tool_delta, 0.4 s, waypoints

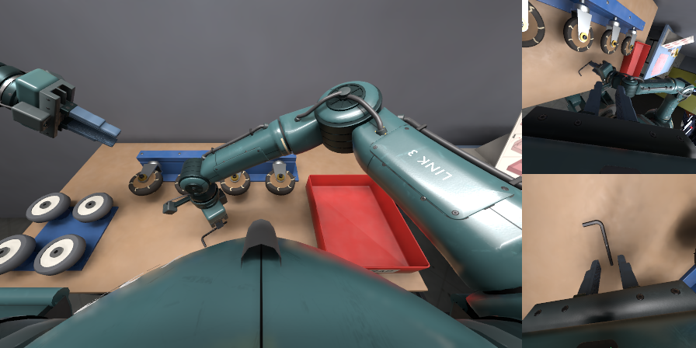R -135 493 234, 1 100 0, -59 1 80, 30. L -317 228 297, 72 70 1, 70 -72 0, 24. Base. Head 0 50. Camera 546, 0 77 64, 100 0 0

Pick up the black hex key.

R499502542500500500500 L500500500 B500500500 E501500
